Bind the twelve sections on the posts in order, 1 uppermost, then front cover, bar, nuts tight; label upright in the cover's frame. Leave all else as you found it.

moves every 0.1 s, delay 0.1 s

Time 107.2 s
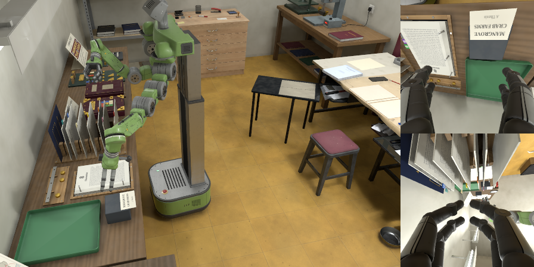C536 R337722684505555417600502507010t518487646i518513647m482512646r482487647e387742751 L391754515468594509518516403126t518574647i518426647m482426647r482574647e429704584

R504562517515490501500
R503557510510494500500
R502545505506497500500
R502532502
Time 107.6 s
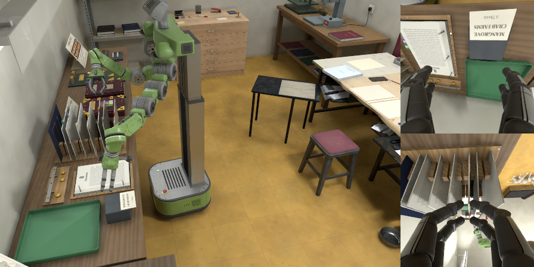C536 R339745690514569429598500520010t518487646i518513647m482512646r482487647e391746752 L391754515468594509518516403126t518574647i518426647m482426647r482574647e429704584

R502517500
R501506500
hold
hold
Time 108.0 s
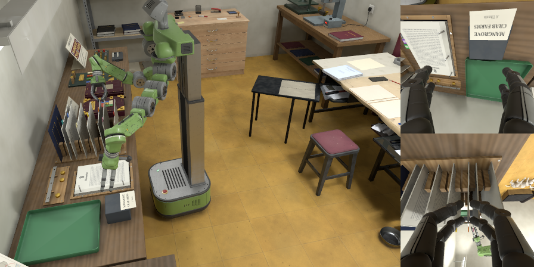C536 R339754690515571431598500521010t518487646i518513647m482512646r482487647e392750752 L391754515468594509518516403126t518574647i518426647m482426647r482574647e429704584

hold
R501499502
R502499498500499500500
R505500490
R506500485
R506500486
